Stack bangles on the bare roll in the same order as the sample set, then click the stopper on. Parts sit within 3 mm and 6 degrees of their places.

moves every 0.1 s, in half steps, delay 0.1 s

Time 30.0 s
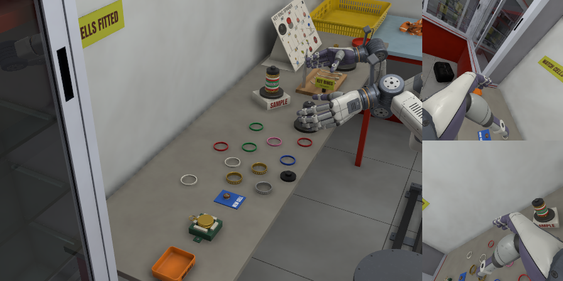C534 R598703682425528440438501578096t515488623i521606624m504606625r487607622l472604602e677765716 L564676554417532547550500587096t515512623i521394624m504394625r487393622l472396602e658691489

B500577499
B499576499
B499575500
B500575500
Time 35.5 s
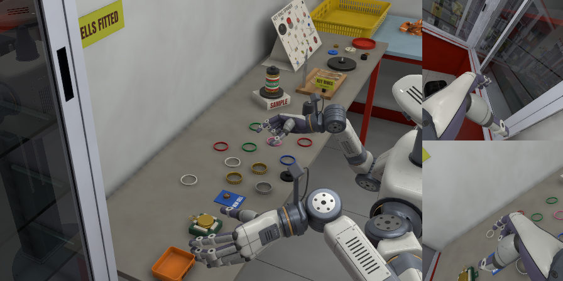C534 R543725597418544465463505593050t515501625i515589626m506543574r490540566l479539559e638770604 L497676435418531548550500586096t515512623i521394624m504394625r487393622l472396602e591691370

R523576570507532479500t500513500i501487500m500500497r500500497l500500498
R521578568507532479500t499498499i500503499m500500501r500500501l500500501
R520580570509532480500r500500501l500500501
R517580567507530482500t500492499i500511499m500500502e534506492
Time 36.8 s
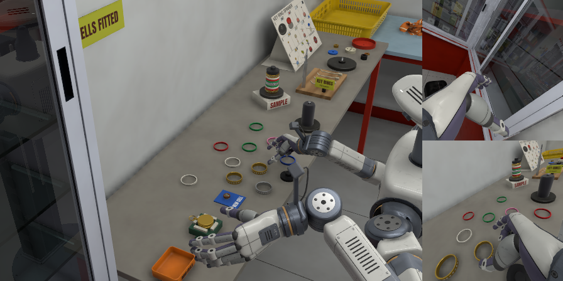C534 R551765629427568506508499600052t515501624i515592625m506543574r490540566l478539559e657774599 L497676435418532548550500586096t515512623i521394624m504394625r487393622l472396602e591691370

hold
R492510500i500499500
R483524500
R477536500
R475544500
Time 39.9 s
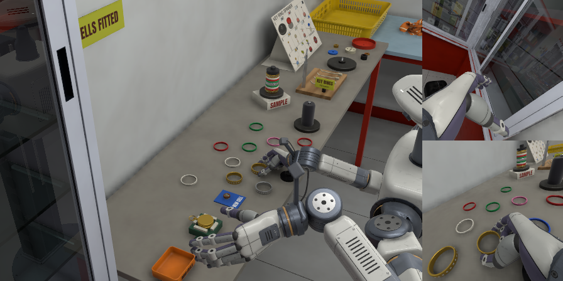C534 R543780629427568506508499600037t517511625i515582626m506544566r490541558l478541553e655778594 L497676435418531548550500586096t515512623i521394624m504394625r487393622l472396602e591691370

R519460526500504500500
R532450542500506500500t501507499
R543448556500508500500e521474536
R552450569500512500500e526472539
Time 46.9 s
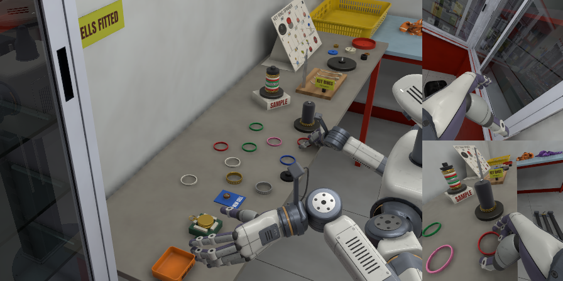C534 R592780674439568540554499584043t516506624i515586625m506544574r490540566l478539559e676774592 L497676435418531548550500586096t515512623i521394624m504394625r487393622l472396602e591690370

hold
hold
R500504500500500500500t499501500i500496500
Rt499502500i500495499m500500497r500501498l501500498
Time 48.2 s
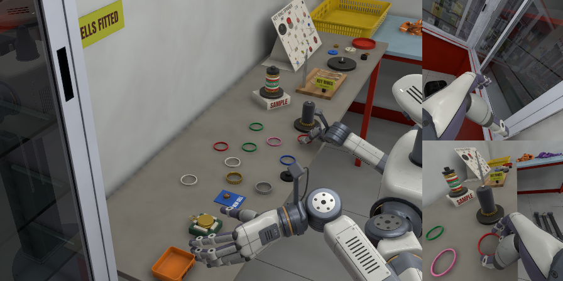C534 R593774674439568540554499584037t516509624i515579625m506544568r490541561l479540555e675774594 L497676435418531548550500586096t515512623i521394624m504394625r487393622l472396602e591691370

R508416534e489470549
R510418548e486466552
R513424560e488462554
R516436568e489460549
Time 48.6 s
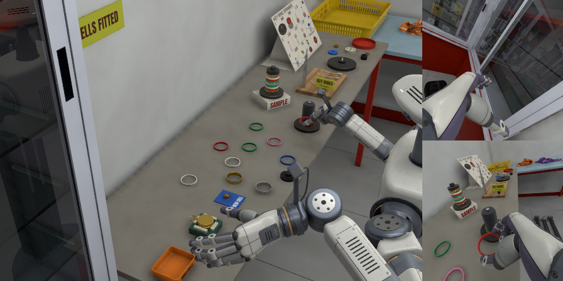C534 R594758682439568540554499584037t516509624i515580625m506544568r490541561l479540555e673768604 L497676435418531548550500586096t515512623i521394624m504394625r487393622l472396602e591691370

R517444575e491458545
R518464577
R517480572
R513498560
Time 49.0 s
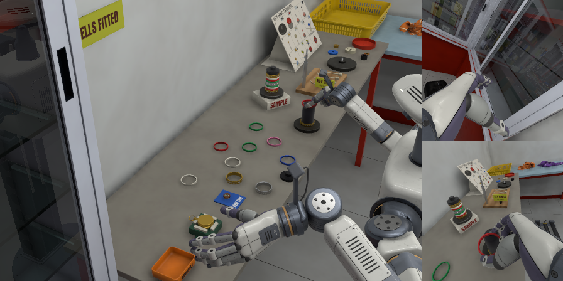C534 R598748698439568540554499584037t516509624i515580625m506544568r490541561l479540555e671759613 L497676435418531548550500586096t515512623i521394624m504394625r487393622l472396602e591690370

R511508543
R505510520
hold
R500500500
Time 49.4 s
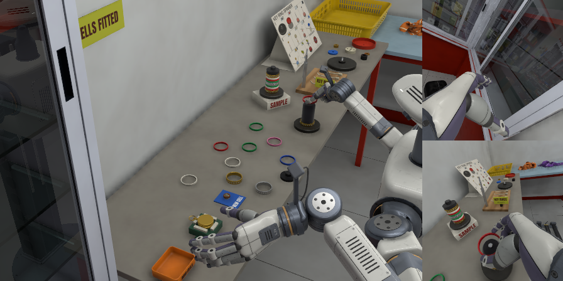C534 R600748705439568540554499584037t516509624i515580625m506544568r490541561l479540555e670757616 L497676435418531548550500586096t515512623i521394624m504394625r487393622l472396602e591691370

hold
R500502500
R499512501
R499524504
R500538503e506512489
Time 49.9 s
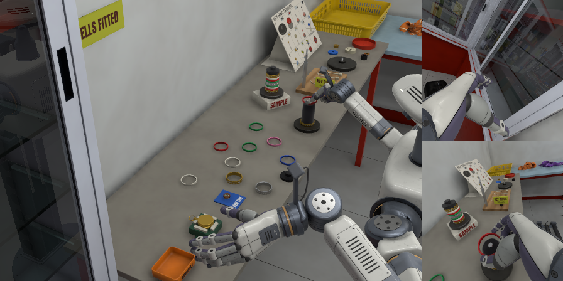C534 R600750706439568540554499584037t516509624i515580625m506544568r490541561l479540555e670757615 L497676435418531548550500586096t515512623i521394624m504394625r487393622l472396602e591691370

R500550503e510516485
R501560501
R500564500
R500562500
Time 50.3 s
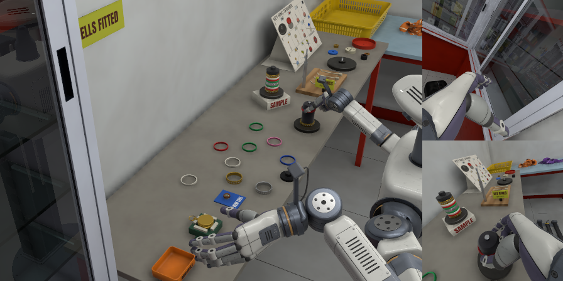C534 R600761706439568540554499584037t515509624i515580625m506544568r490541561l479540555e671760613 L497676435418532548550500586096t515512623i521394624m504394625r487393622l472396602e591691370

R500554500
R500544500
R500530500t501503500i501497500
R500516500t500501500i500499500
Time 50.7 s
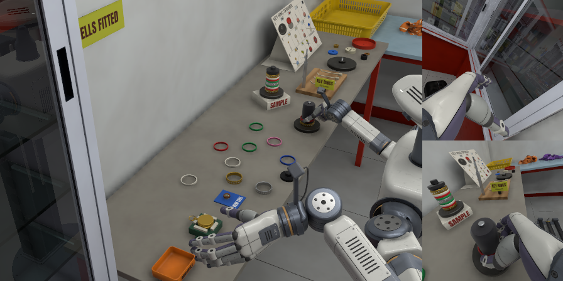C534 R600772706439568540554499584037t515509624i515580625m506544568r490541561l479540555e671765608 L497676435418532548550500586096t515512623i521394624m504394625r487393622l472396602e591691370

R500506500t500499500i500501500
R501502499t500497500i500503500
Rt500495500i500505500
Rt500493500i500510500m500500503r500500502l500500502
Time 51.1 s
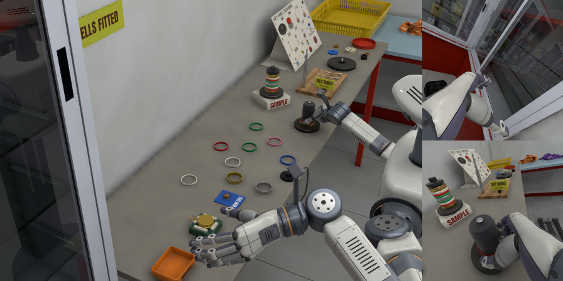C534 R600773706439568540554499584040t516507624i515582626m506544568r490541561l479540555e671766608 L497676435418532548550500586096t515512623i521394624m504394625r487393622l472396602e591691370

Rt499497500i500507500m500500504r500499503
R500500500m500500505
Rr500500502l500500502
R503498497r500500502
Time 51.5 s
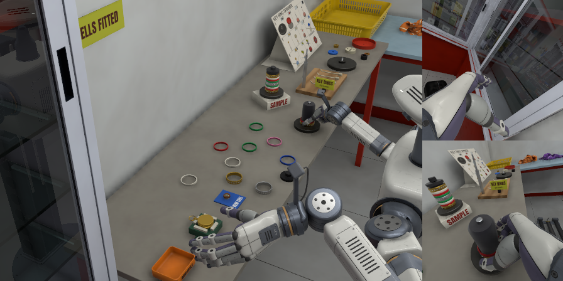C534 R600773706439568540554499584048t515503624i515590626m506543573r490540564l478540557e671766607 L497676435418531548550500586096t515512623i521394624m504394625r487393622l472396602e591691370

R516494485m500500501r500500502e524498493
R529486467e541500482
R529480438500496500500r500500501l501499501
R517478414500494500500
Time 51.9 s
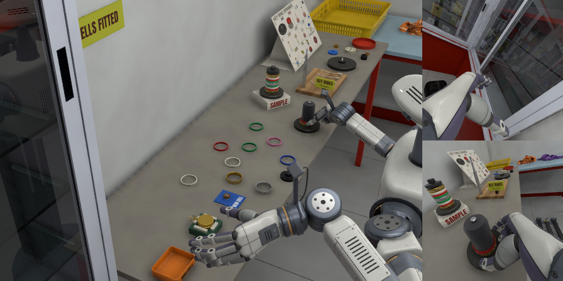C534 R604771701439568540554499584048t515503624i515590626m506543574r490540566l478540559e675766606 L497676435418532548550500586096t515512623i521394624m504394625r487393622l472396602e591691370

R491484404500492500500
R462490403500488500500e513518468
R441496407500486500500e496516479
R432498412500486500500e483516486
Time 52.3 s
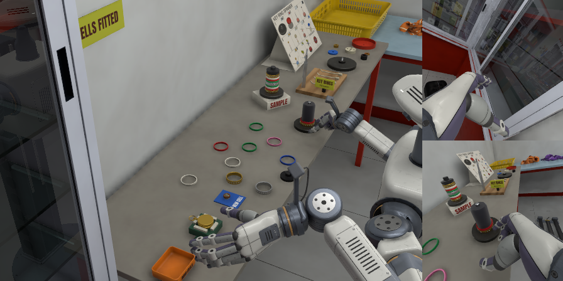C534 R600768681436568536548498588048t515503624i515590626m506543574r490540566l479539560e681769598 L497676435418531548550500587096t515512623i521394624m504394625r487393622l472396602e591691370

R425498419499486501500e472518491
R419498425499486501500e463516496
R414498430501484501500e455516502
R409500435501484501500e448514503
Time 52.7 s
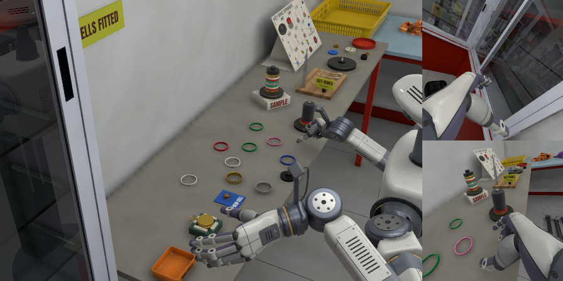C534 R584768664433568529539499592048t515503624i515590626m506543574r490540566l479539560e676773595 L497676435418532548550500587096t515512623i521394624m504394625r487393622l472396602e591691370

R405500442499484501500e438512504
R403498449499484501500e431510506
R402498456500486500500e425508506
R399500458500486500500e421506504
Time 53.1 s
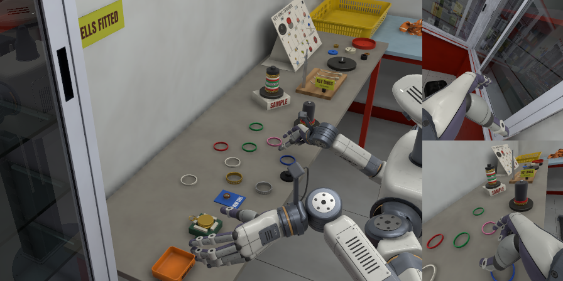C534 R564767652429567522528499596048t515503624i515590626m506543574r490540566l479539560e663776596 L497676435418532548550500587096t515512623i521394624m504394625r487393622l472396602e591691370

R397500463500486500500e419502500
R396502464500486500500e419498497
R396506467501488501500e421496493
R400512468500490503500e424496490
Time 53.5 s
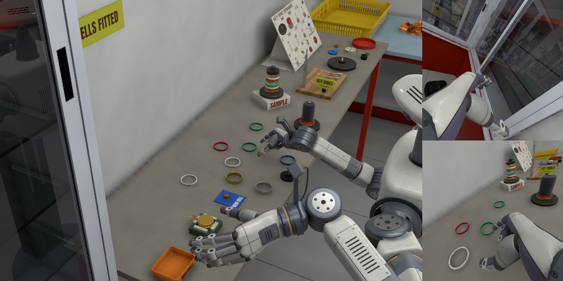C534 R542768644428567515519499598048t515503624i515590626m506543574r490540566l479539560e646776597 L497676435418532548550500587096t515512623i521394624m504394625r487393622l472396602e591691370

R423520477499494501500
R444524485500496500500
R470516492
hold
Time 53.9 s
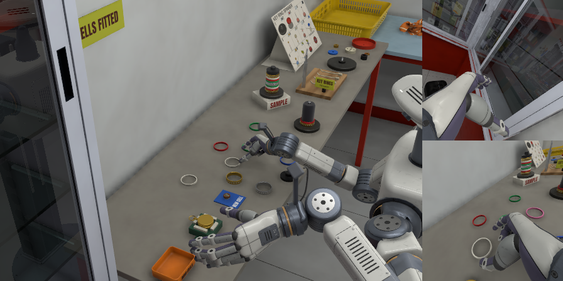C534 R526772639427567512515499599048t515503624i515590626m506543574r490540566l479539560e633776594 L497676435418532548550500587096t515512623i521394624m504394625r487393622l472396602e591691370

hold
hold
R490508504
R479518504
R470526504
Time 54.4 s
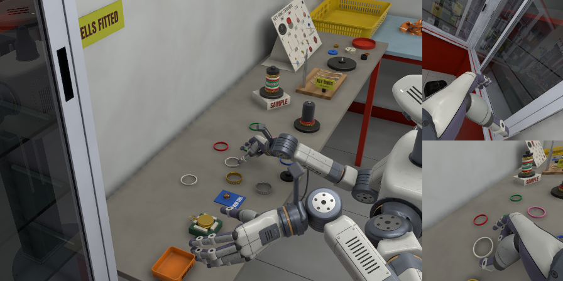C534 R525772639427567512515499599048t515503624i515590626m506543574r490540566l479539560e632776594 L497676435418531548550500586096t515512623i521394624m504394625r487393622l472396602e591691370

R470528504
R477528502
R487524501
R494518500
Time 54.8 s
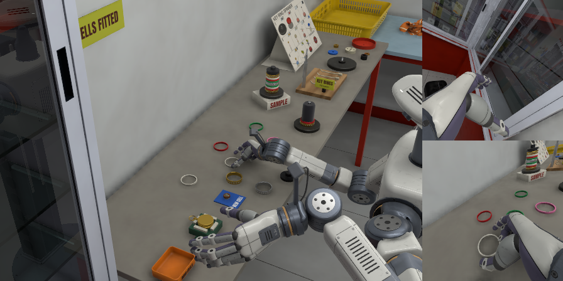C534 R520778640427567512515499599048t515503624i515590626m506543574r490540566l479539560e628775592 L497676435418532548550500587096t515512623i521394624m504394625r487393622l472396602e591691370

R499512501t500506500i500495500
R500506500t500502500i500499500
R500506500t500506500i501496500m500500498r500501498l500500498
Rt499506500i500496500m500500497r500500497l500500497
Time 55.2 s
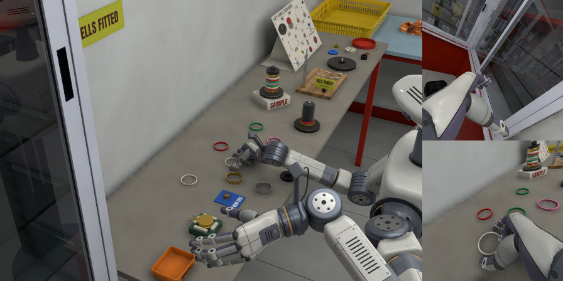C534 R519780640427567512515499599045t516506624i515587626m506543574r490540566l479539559e628776591 L497676435418531548550500586096t515512623i521394624m504394625r487393622l472396602e591691370

Ri500496500m500500497r500500497
Rt499506500i500496500m500500497r500500497l500501498
Ri500496500m500500497l500501498
Rt498505500i500496500r500501498
Ri500496500m500500498r500501498
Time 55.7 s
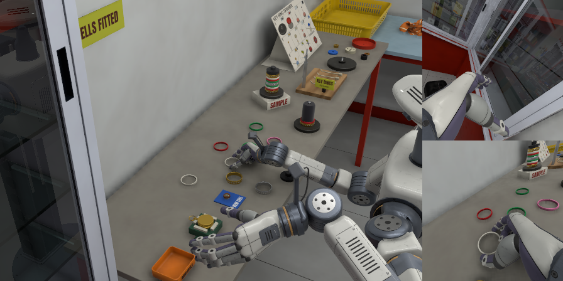C534 R519780640427567512515499599038t517511624i515583626m506544569r490540562l478540556e628776591 L497676435418531548550500586096t515512623i521394624m504394625r487393622l472396602e591691370

Rt498505500i500496500
hold
R501502501
R504490504
R511476512e507492516
R528460523500502500500t500504500e515490524
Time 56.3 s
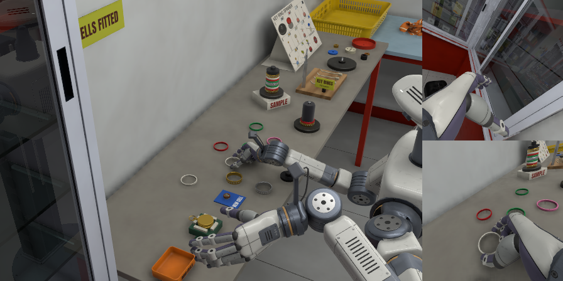C534 R519779641427567512515499599037t515512625i515583626m506544568r490541560l478540555e628776591 L497676435418532548550500586096t515512623i521394624m504394625r487393622l472396602e591691370

R547452538500504500500e525490529
R566450551500508500500t501504500m500500501r500500501e535490530
R575450561500510500500e540490533
R578456564500512500500e545488532
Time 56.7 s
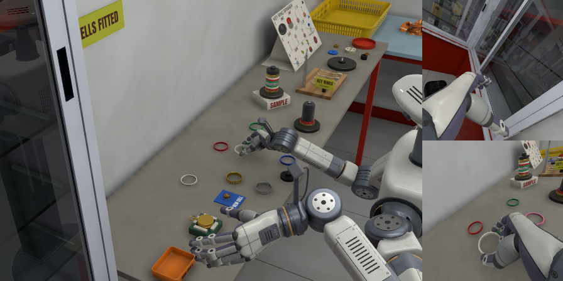C534 R530769649427567515519499598037t516512625i515583626m506544568r490541561l478540555e633774597 L497676435418531548550500586096t515512623i521394624m504394625r487393622l472396602e591691370

R581460567500514500500e545488529
R582462565500514500500e543486528
R582466565500514500500e545486526
R584466567500516500500e543484525
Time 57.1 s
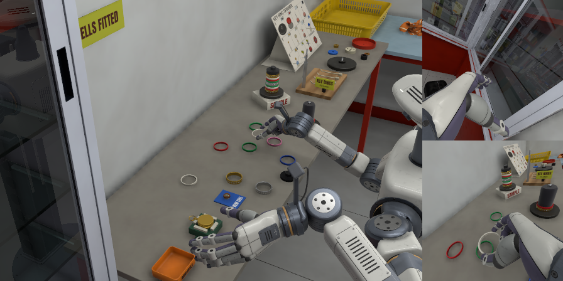C534 R548761663429567522528499596037t516512625i515583626m506544569r490541561l478540555e642771603 L497676435418531548550500586096t515512623i521394624m504394625r487393622l472396602e591691370

R584468567500516500500e542484523
R584470567500516500500e541482522
R582470568500516500500e539482521
R585472568501516499500e538480519
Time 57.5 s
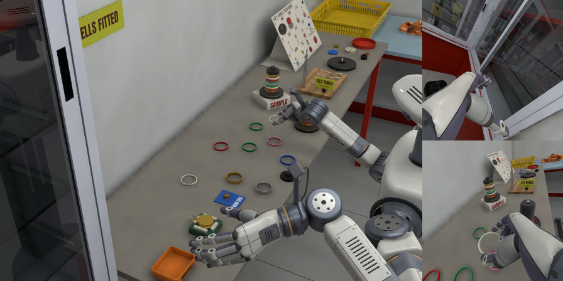C534 R565754678432567530539499592037t516512625i515583626m506544569r490541561l478540555e651768608 L497676435418531548550500586096t515512623i521394624m504394625r487393622l472396602e591691370

R584474567501514499500t502503500e538480519
R585476568500514500500e536480518
R582478568500514500500e535480516
R581486567500512500500
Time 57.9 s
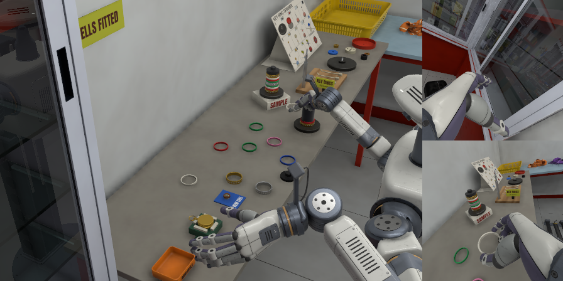C534 R583749692435567537548499587037t517511625i515582626m506544569r490541561l478540555e659763612 L497676435418531548550500586096t515512623i521394624m504394625r487393622l472396602e591691370

R575492561500510500500t499504500
R560500548
R543508533501504499500
R522508517
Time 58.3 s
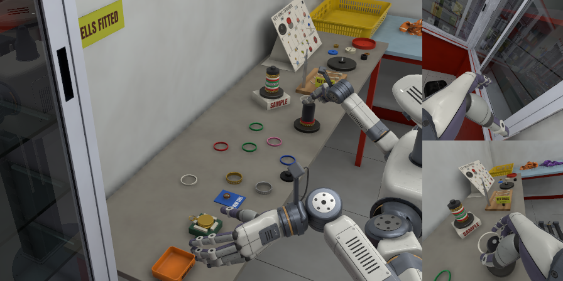C534 R598748704437567540553499585037t517511625i515582626m506544569r490541561l478540555e666760614 L497676435418531548550500586096t515512623i521394624m504394625r487393622l472396602e591691370

hold
R500500500
hold
R500502500
R499514499
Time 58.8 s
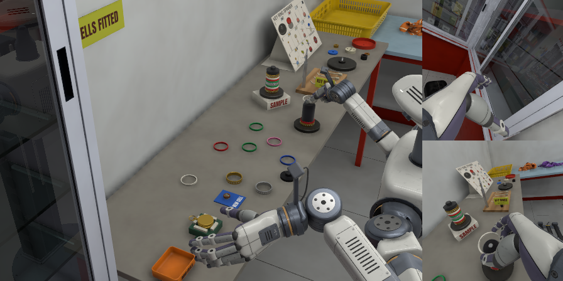C534 R600748705438567541554498584037t517511625i515582626m506544569r490541561l478540555e667760614 L497676435418531548550500586096t515512623i521394624m504394625r487393622l472396602e591691370

R499530499
R499550499e509514483
R500564500
R500572500
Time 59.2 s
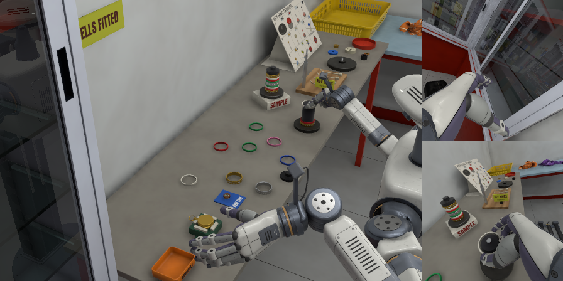C534 R600756705438567541554498584037t517511625i515582626m506544569r490541561l478540555e668762612 L497676435418532548550500586096t515512623i521394624m504394625r487393622l472396602e591691370

R500570500
R500554500
R500540500t501503500i500498500
R500520500t500501500i500499500
